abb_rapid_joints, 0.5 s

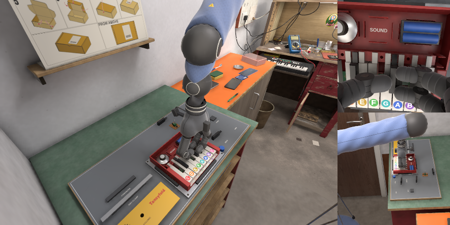R joints 105 27 -125 112 -57 3 -73, 679 -100 50, -1 4 -100, -44 -90 -3, 3, tips 0 -14 159, 15 11 161, -15 12 161. Torso joints 714. Camera 629 293 524, 25 -75 -60, -96 -29 -4
MoveAbsJ [104.7,27.1,-125.3,111.9,-57.0,2.7,-72.7], vmax, fine, tool0;
g_MoveTo 3.2;
Set_thumb [0.0,-14.2,159.1];
Set_index [15.2,11.3,160.7];
Set_middle [-15.2,11.5,160.6];
Set_torso [714.1];

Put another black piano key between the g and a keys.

MoveAbsJ [104.7,27.1,-125.3,111.8,-57.0,2.7,-72.8], vmax, fine, tool0;
g_MoveTo 5.7;
Set_thumb [0.0,-16.2,159.0];
Set_index [15.2,12.9,160.6];
Set_middle [-15.2,13.0,160.6];
